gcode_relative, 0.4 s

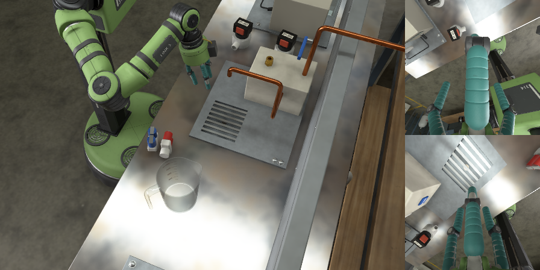R 477 -186 1046, 27 -3 -96, -24 -97 -3, 45. L 443 96 1277, 0 0 -100, 0 -100 0, 102. Camera 751 -907 1958, -19 50 -85, 93 37 1

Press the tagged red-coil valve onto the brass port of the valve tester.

T1 G91 G1 X-22.2 Y-30.6 Z-18.7 A-9.7 B9.7 C6.6 S44.8
